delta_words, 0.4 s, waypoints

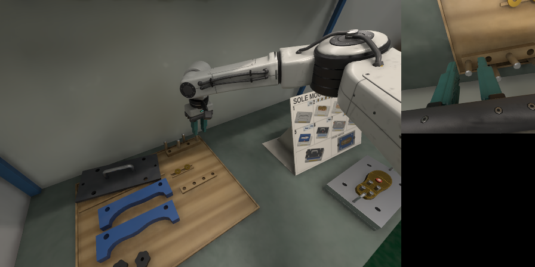R -6 425 493, 0 100 0, -87 0 -50, 30. Base. Head -35 42. Camera 540, 0 67 74, 100 0 0

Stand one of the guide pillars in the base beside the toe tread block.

R right 0 tipaway 0 B511503500 E501500
